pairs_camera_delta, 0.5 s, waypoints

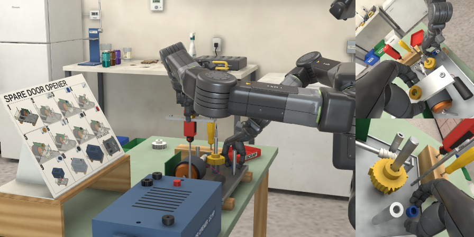R 202 165 1881, 1 98 21, -71 -15 69, 33, tips 15 22 124, 23 71 125, 6 69 125, -10 40 59, -22 40 54. L 41 -6 1625, 0 98 22, -34 21 -92, 34, tips 15 -22 124, 24 -71 125, 5 -71 125, -10 -43 56, -22 -42 51. Base. Camera 630, 0 -98 -22

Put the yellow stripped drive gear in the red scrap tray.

R: position x=-2 y=-53 z=-13 grip=+12 thumb thumb_x=+0 thumb_y=-5 thumb_z=+1 index index_x=+0 index_y=+6 index_z=+1 middle middle_x=+0 middle_y=+7 middle_z=+1 ring ring_x=+0 ring_y=+0 ring_z=+4 little little_x=+1 little_y=-1 little_z=+4 | L: position x=+0 y=-1 z=+0 grip=-15 thumb thumb_x=+4 thumb_y=-34 thumb_z=-12 index index_x=-3 index_y=+18 index_z=-5 middle middle_x=+0 middle_y=+18 middle_z=-7 ring ring_x=+0 ring_y=+1 ring_z=+0 little little_x=+1 little_y=+1 little_z=+1 | base forward=+0 left=+0 turn_left=+0.0
